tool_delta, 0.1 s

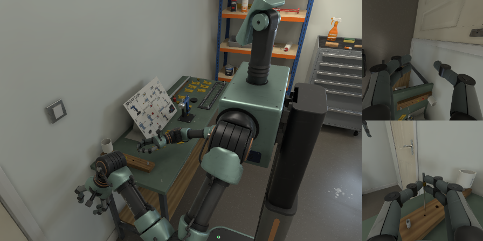R -247 852 975, -86 1 -51, -51 -4 86, 2, tips 0 -8 145, 12 11 146, -12 10 146. L -346 716 532, -50 86 4, -84 -50 21, 45, tips 0 32 145, 12 -31 146, -12 -31 146. Base. Camera 979, -2 57 82, 100 3 0

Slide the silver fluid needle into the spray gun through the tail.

R515516494501488509499t500508497i500494498m500494498 L500500500500500500501t500500500i500500500m500500500 B500500500
